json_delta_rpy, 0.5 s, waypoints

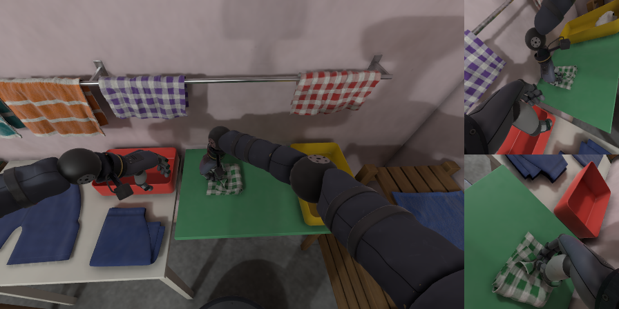R 581 50 850, 11 -41 -91, 0 91 -41, 0, tips 16 46 121, 21 60 125, 4 57 124, -13 53 121, -27 55 110. L 469 220 1003, 7 -5 -100, -79 60 -9, 43, tips 15 -18 124, 21 -76 125, 3 -76 126, -12 -77 121, -27 -78 110. Base. Head 0 50. Camera 127 0 1528, 64 0 -77, 0 -100 0

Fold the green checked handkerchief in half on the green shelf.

{"right": {"position": {"x": 0.2, "y": 4.0, "z": -3.5}, "rotation": {"roll": -0.7, "pitch": 0.0, "yaw": -0.1}, "thumb": {"thumb_x": 0.9, "thumb_y": 10.8, "thumb_z": -4.4}, "index": {"index_x": -0.2, "index_y": -12.3, "index_z": -4.4}, "middle": {"middle_x": 0.3, "middle_y": -4.4, "middle_z": -2.0}, "ring": {"ring_x": 0.0, "ring_y": 0.8, "ring_z": 0.0}, "little": {"little_x": 0.1, "little_y": 0.0, "little_z": 0.0}}, "left": {"position": {"x": 0.0, "y": -0.2, "z": 0.0}, "thumb": {"thumb_x": 0.1, "thumb_y": 0.2, "thumb_z": 0.0}, "index": {"index_x": 0.0, "index_y": -0.1, "index_z": 0.0}, "middle": {"middle_x": 0.0, "middle_y": -0.1, "middle_z": 0.0}, "ring": {"ring_x": 0.0, "ring_y": 0.7, "ring_z": 0.0}, "little": {"little_x": 0.0, "little_y": 0.6, "little_z": 0.0}}, "base": {"forward": -0.1, "left": 0.0, "turn_left": 0.0}, "head": {"pan": 0.1, "tilt": 0.0}}
